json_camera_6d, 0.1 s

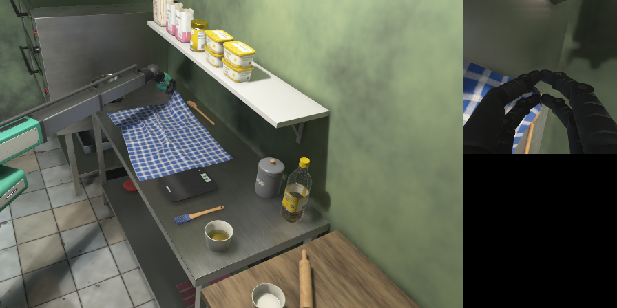R -346 -374 2157, 20 18 96, 48 -87 6, 0, tips 18 -4 148, 18 6 149, -18 8 149, -18 -6 149. Camera 1039, 9 -82 -56
{"arm": {"position": [-0.346, -0.374, 2.157], "rotation": [-0.853, -0.451, 0.263, 0.481, -0.875, 0.060], "gripper": 0.000, "thumb": [0.018, -0.004, 0.148], "index": [0.018, 0.006, 0.149], "middle": [-0.018, 0.008, 0.149], "ring": [-0.018, -0.006, 0.149]}}

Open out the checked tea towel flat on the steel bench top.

{"arm": {"position": [-0.338, -0.374, 2.178], "rotation": [-0.858, -0.407, 0.313, 0.461, -0.879, 0.123], "gripper": 0.000, "thumb": [0.018, 0.008, 0.142], "index": [0.018, -0.012, 0.140], "middle": [-0.018, -0.012, 0.139], "ring": [-0.018, 0.013, 0.139]}}
